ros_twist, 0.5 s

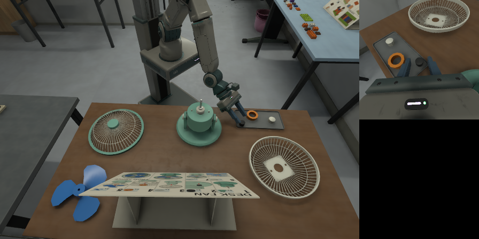R 685 -113 787, 80 6 -60, 8 -100 0, 44. Base. Camera 873 -643 1430, -46 39 -79, 68 74 -3

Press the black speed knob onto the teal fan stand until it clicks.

twist: {linear: {x: 0.020, y: 0.001, z: -0.033}, angular: {x: 0.00, y: 0.00, z: 0.00}}
gripper: {position: 0.044}
cmd_vel: {linear: {x: 0.000, y: 0.000}, angular: {z: 0.000}}
